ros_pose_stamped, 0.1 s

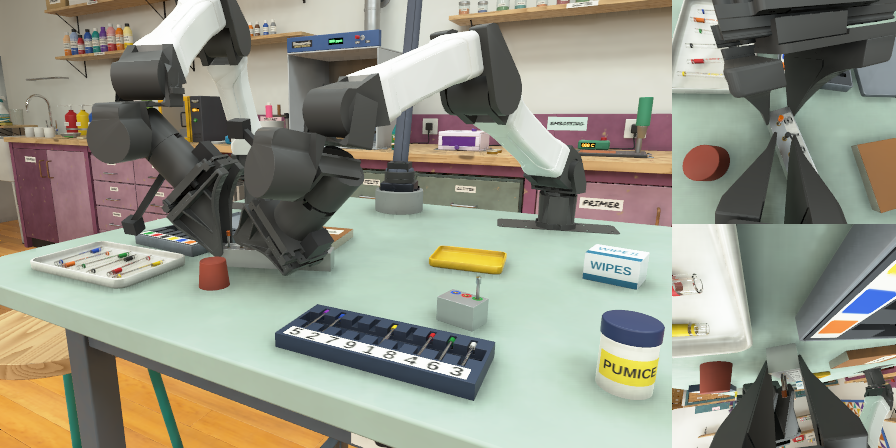R 439 -162 23, -10 69 -71, -99 -15 -1, 30. L 444 -119 46, -26 -67 -70, -94 35 1, 16. Camera 997 200 205, -92 -32 -23, -32 95 -1
right_pose: {position: {x: 0.4391, y: -0.1615, z: 0.0232}, orientation: {x: -0.703, y: 0.603, z: 0.284, w: 0.248}}
right_gripper: {position: 0.0297}
left_pose: {position: {x: 0.4444, y: -0.1186, z: 0.0455}, orientation: {x: 0.525, y: -0.757, z: 0.219, w: 0.321}}
left_gripper: {position: 0.0160}

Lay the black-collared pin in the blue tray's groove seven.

right_pose: {position: {x: 0.4391, y: -0.1614, z: 0.0232}, orientation: {x: -0.703, y: 0.603, z: 0.284, w: 0.248}}
right_gripper: {position: 0.0197}
left_pose: {position: {x: 0.4434, y: -0.1202, z: 0.0469}, orientation: {x: 0.525, y: -0.757, z: 0.219, w: 0.321}}
left_gripper: {position: 0.0052}
